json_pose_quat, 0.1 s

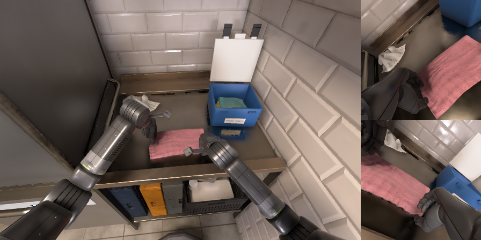R 453 -145 879, 15 5 -99, 99 -7 14, 16, tips 15 31 124, 20 63 125, 4 61 125, -13 58 122, -27 60 109. L 503 70 921, -24 -3 -97, -97 8 24, 29, tips 15 -25 124, 21 -69 125, 4 -69 125, -12 -69 122, -27 -71 109. Base. Head -6 46. Camera 72 -8 1476, 69 -7 -72, -10 -100 0
{"right": {"position": [0.453, -0.145, 0.879], "rotation": [0.033, 0.729, 0.681, 0.069], "gripper": 0.016, "thumb": [0.015, 0.031, 0.124], "index": [0.020, 0.063, 0.125], "middle": [0.004, 0.061, 0.125], "ring": [-0.013, 0.058, 0.122], "little": [-0.027, 0.060, 0.109]}, "left": {"position": [0.503, 0.070, 0.921], "rotation": [0.100, 0.676, -0.727, -0.070], "gripper": 0.029, "thumb": [0.015, -0.025, 0.124], "index": [0.021, -0.069, 0.125], "middle": [0.004, -0.069, 0.125], "ring": [-0.012, -0.069, 0.122], "little": [-0.027, -0.071, 0.109]}, "base": [0.000, 0.000, 0.000], "head": [-0.098, 0.798]}

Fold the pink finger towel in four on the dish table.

{"right": {"position": [0.453, -0.145, 0.878], "middle": [0.004, 0.062, 0.125], "ring": [-0.013, 0.059, 0.122], "little": [-0.027, 0.061, 0.110]}, "left": {"position": [0.502, 0.070, 0.927], "gripper": 0.028, "index": [0.021, -0.068, 0.125], "middle": [0.004, -0.068, 0.125], "ring": [-0.013, -0.068, 0.122]}, "head": [-0.097, 0.799]}
